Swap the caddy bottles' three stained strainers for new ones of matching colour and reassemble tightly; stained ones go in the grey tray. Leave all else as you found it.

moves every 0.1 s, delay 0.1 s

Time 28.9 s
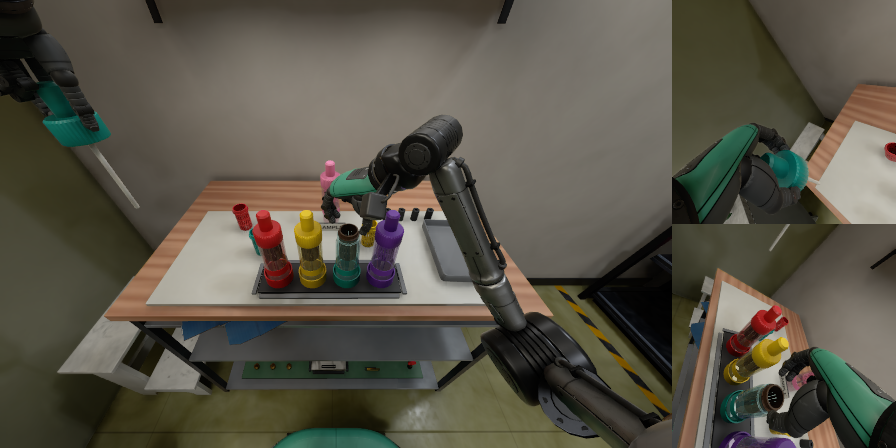C542 R505575329504599511419497558052t515513624i524580625m506580625r490540566l478539560e568587274 L403526332500600500591500459050t514486624i524422625m506419626r490457556l478458551e385500249 E500538

R500500508494502502500 L495499500
R499500504497501501500 L495499499t505456485
R500500502499501501500
hold
L500499500
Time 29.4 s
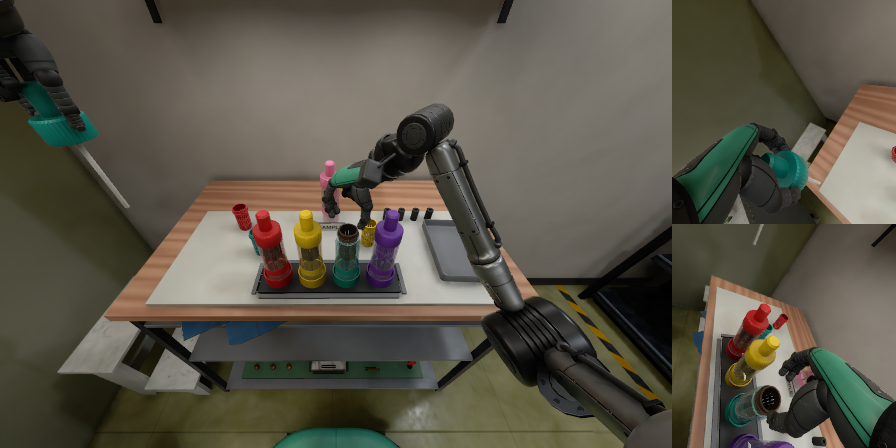C542 R504575333500600500421500562052t515513624i524580625m506580625r490540566l478539560e568584277 L399526332500600500591500459050t515486624i524422625m506420626r490457556l478458551e384501248 E500538

hold
hold
R502509499
R503518498t500502500i500498500m500498500
R503519498t500505500r500500499l501500499
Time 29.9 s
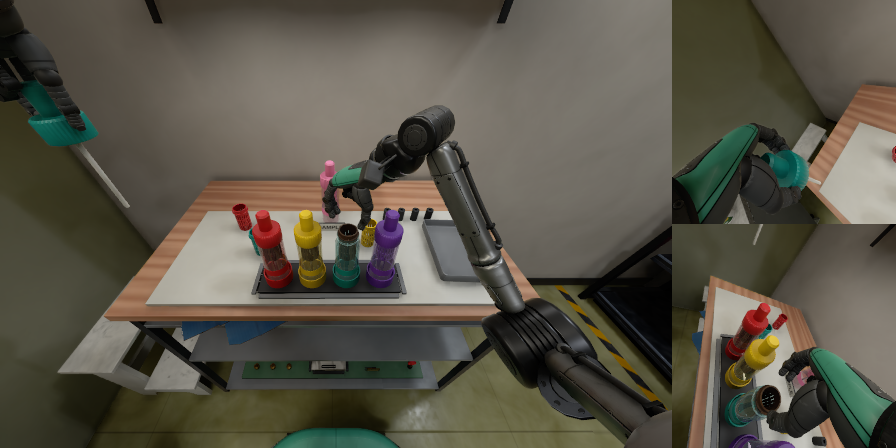C542 R505577333500600500421500562052t515513624i524580625m506580625r490540566l478539560e568585276 L399526332500600500591500459050t515486624i524422625m506420626r490457556l478458551e384501248 E500538

R502513499t500503500r500501500l501500500
R501506500t500505500i500495500m500495500r500501500
Rt500504500r500500501 L500500500
Rt500504500i500496500m500495500
Rt500504500i500496500m500495500
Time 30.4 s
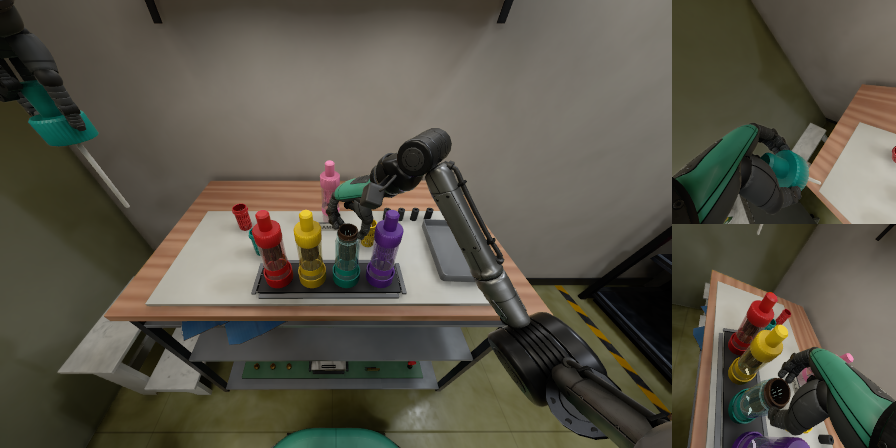C542 R506583332500600500421500562040t515520624i524575625m506574625r490540566l479539560e570588273 L399526332500600500591500459050t515486624i524422625m506420626r490457556l478458551e384501248 E500538

Rt500504500i500496500m500495500
Rt500499500i500496500m500501500r500500499
R500499500500502500500t500505499i500499500m500498499l500500499
R500492500500507500500t501512497i499497499m500495498r500500497l500500498
R500484499500512500500t501519496i499494499m500492498r500500497l500500497
R500472499500516500500i499492498r500500497
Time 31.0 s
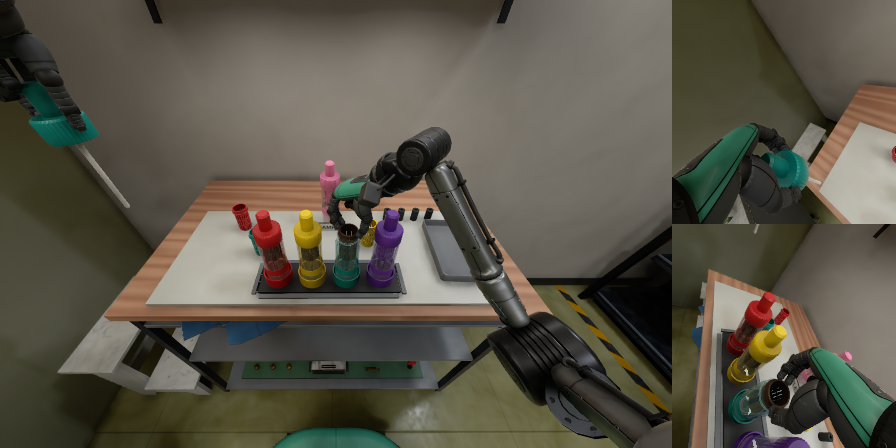C542 R506580332500600500426500567036t515522624i524573625m506572625r490540565l479539559e569587274 L399526332500600500591500459050t515486624i524422625m506420626r490457556l478458551e384501248 E500538

R500464499500519500500m500491498r500500497l501501497e494481518
R500461499500520500500i499491498m500490497r500500497e501472523
R500466499500518500500r500500497l501501498e507469522
R501480500499511500500r500500497l500500498e505480514
R501492500e502492505
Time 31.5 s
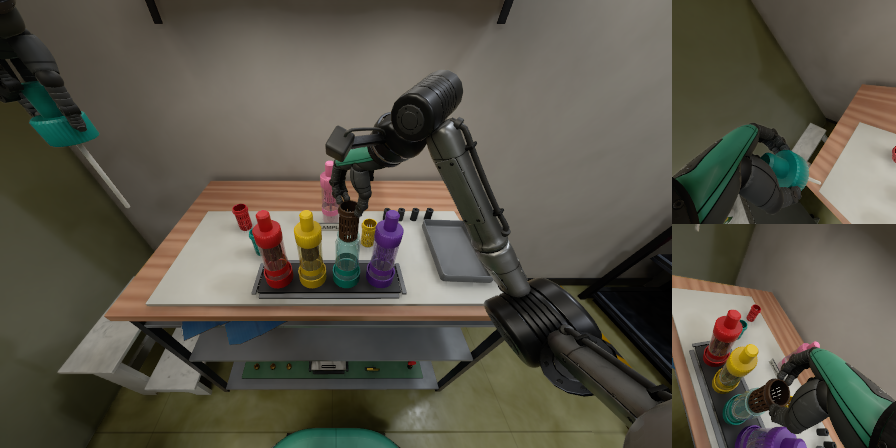C542 R505563332500600501450500587035t515522624i524572625m507572625r490540560l479540555e570575284 L399526332500600500591500459050t515486624i524422625m506420626r490457556l478458551e384501248 E500538

R500499500500501500500r500501497l500500498
hold
hold
R500483499500501500500r499501499l500501499e504484509
R502466500500503500500e509466516
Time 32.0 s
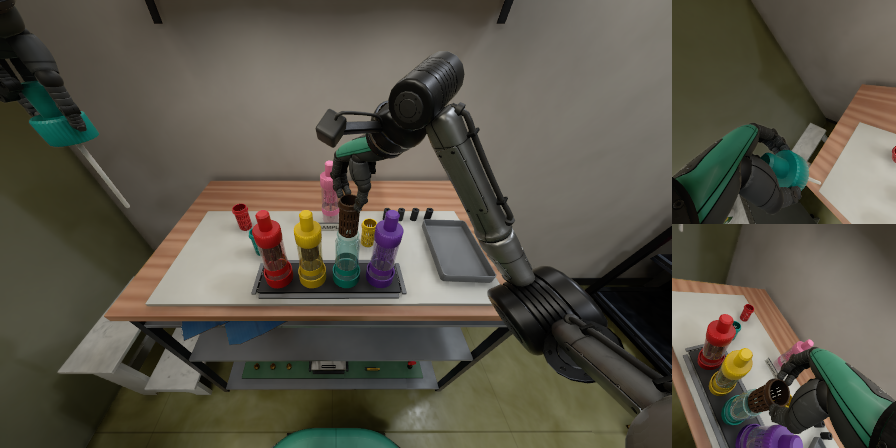C542 R506563332500600500452500588035t515522624i524572625m507572625r490541557l479540552e570575284 L399526332500600500591500459050t515486624i524422625m506420626r490457556l478458551e384501248 E500538

R514459506500505500500e519455516
R527463512499506500500r500501499l500501499e531456508
R540475518499506500500e541462498
R548487522500506501500e547470488
R552496524500506501500e544481482
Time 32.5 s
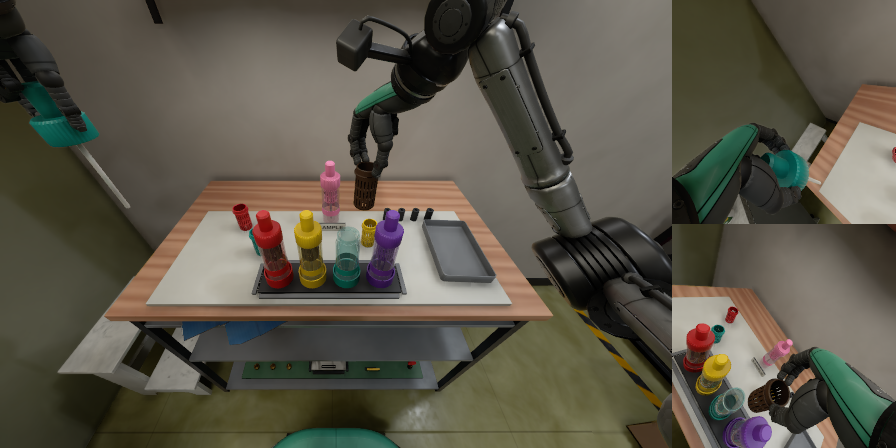C542 R515546337501600500460501592035t515522624i524572625m507572625r490542556l478542551e582555289 L399526332500600500591500459050t515486624i524422625m506420626r490457556l478458551e384501248 E500538

R552498524500505500500e532490483
R551499524500505500500
R551500524500505500500
R551500524501506500500
R552499524501506500500
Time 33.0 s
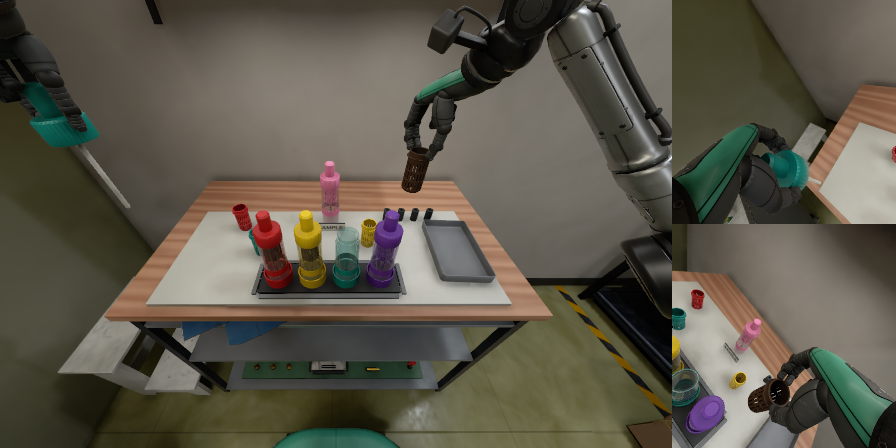C542 R542545350500600499469501595035t515522624i524572625m507572625r490542556l478542551e598549281 L399526333500600500591500459050t515486624i524422625m506420626r490457556l478458551e384501248 E500538

R552501524501506500500
R552502524500506499500
R550508524500506499500
R548515523501506500500
R543526521501507500500
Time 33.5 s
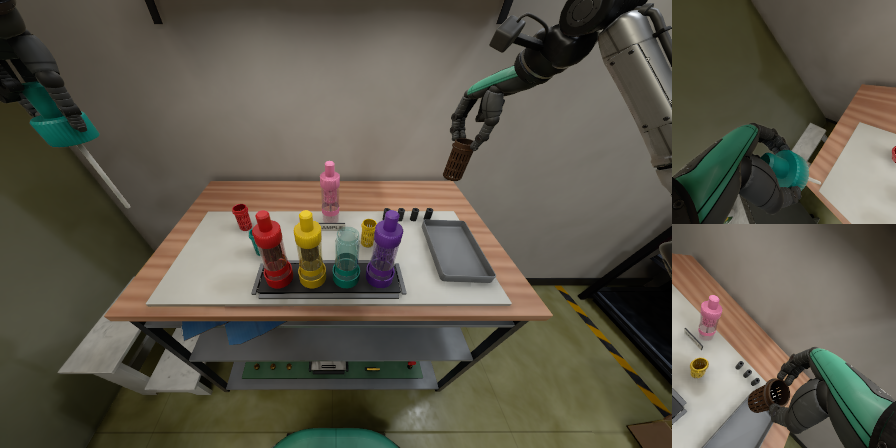C542 R569547362500600499479501598035t515522624i524572625m507572625r490542556l478542551e603548277 L399526333500600500591500459050t515486624i524422625m506420626r490457556l478458551e384501248 E500538

R538534518500508500500
R529544513500508499500
R520550509501507499500
R511554506501506500500
R505554503500506500500
